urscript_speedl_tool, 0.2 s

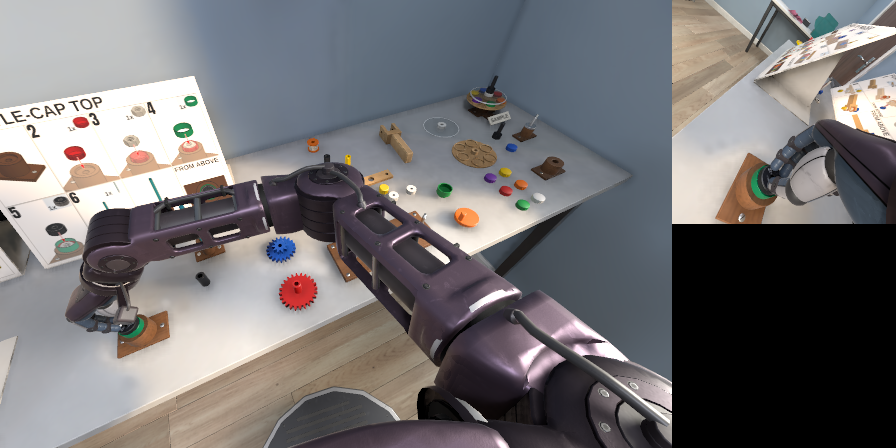R -352 450 149, 0 100 0, -96 0 -28, 6, tips 13 30 104, 20 48 105, 6 49 105, -9 34 56, -17 33 50. Base. Head -16 52. Camera 520, 0 79 62, 100 0 0

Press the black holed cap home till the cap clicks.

speedl(in_tool([0.001, 0.000, 0.015, 0.00, 0.00, 0.00]), a=5)
rq_move(237)
set_thumb([0.000, 0.000, 0.000])
set_index([0.000, 0.000, 0.000])
set_middle([0.000, 0.000, 0.000])
set_ring([0.000, 0.000, 0.000])
set_little([0.000, 0.000, 0.000])
set_base([0.000, 0.000, 0.00])
set_head([0.00, 0.00])
